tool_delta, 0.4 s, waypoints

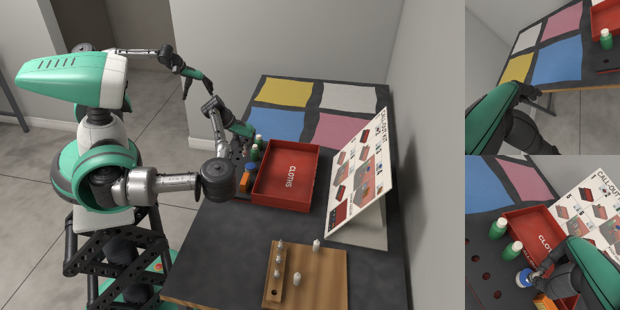R 2 840 1083, 0 100 -2, 99 1 15, 0, tips 16 37 124, 16 56 126, 7 45 63, -10 42 56, -22 41 51. L -189 784 1390, 0 100 0, -95 0 -30, 96, tips 15 12 123, 21 -106 124, 4 -106 125, -13 -107 122, -28 -104 102. Base. Camera 975, -3 63 78, 100 5 0

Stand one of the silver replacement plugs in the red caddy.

R631516503499501503500t502515495i503485495m500500500r500500500l500500500 L500500500500500500500 B500500500
